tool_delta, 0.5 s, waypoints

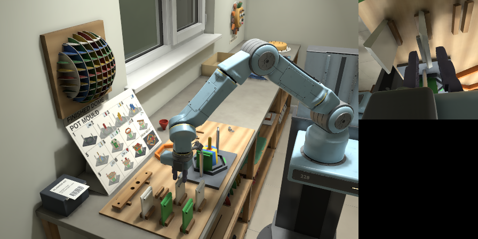R -1 672 870, 0 100 0, -90 0 43, 25. Base. Camera 784, -1 45 89, 100 2 0

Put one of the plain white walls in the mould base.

R500503516500500500500 B500500500
